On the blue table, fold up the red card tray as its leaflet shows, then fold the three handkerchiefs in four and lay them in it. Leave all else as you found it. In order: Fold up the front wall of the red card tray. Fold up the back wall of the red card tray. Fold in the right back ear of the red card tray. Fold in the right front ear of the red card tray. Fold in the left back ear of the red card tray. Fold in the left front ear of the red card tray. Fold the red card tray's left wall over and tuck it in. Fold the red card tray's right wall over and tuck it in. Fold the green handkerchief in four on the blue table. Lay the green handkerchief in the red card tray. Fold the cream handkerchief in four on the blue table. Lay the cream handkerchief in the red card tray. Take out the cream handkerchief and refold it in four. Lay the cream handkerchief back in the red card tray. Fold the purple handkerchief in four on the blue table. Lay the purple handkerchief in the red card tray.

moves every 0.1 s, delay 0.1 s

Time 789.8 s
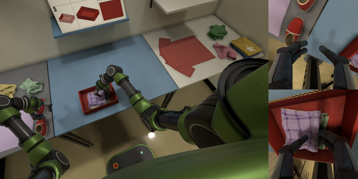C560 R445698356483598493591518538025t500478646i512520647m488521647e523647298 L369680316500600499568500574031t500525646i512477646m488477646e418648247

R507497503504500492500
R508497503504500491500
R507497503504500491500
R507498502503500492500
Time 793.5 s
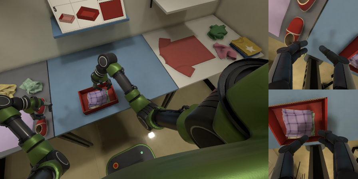C560 R449676356503600501593497536025t500478646i512520647m488521647e518645299 L369680316500600499568500574031t500525646i512477646m488477646e419648247

R474512491501503498500
R474512491501503497500
R475512491502502497500
R476513491502502498500
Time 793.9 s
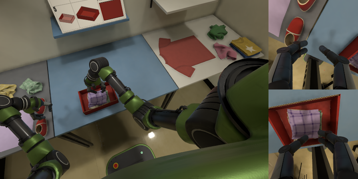C560 R441680353506600501594494533025t500478646i512520647m488521647e515644299 L369680316500600499568500574031t500525646i512477646m488477646e419648247

R478515491502503498500
R482519491501504498500
R486522491501505497500
R489522492501504497500
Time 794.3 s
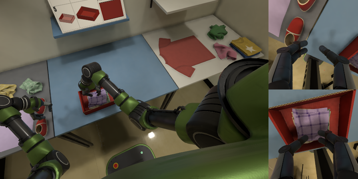C560 R433687350510599503595489529025t500478646i512520647m488521647e510642298 L369680316500600499568500574031t500525646i512477646m488477646e419648247

R491520493501504498500
R494516494501503499500
R497512495501502499500
R500509494
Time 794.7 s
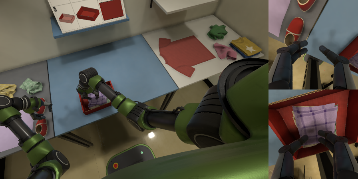C560 R430693348513599503596487525025t500478646i512520647m488521647e508642297 L369680316500600499568500574031t500525646i512477646m488477646e419648247

R502506492
R503505490
R503504490
R504502490
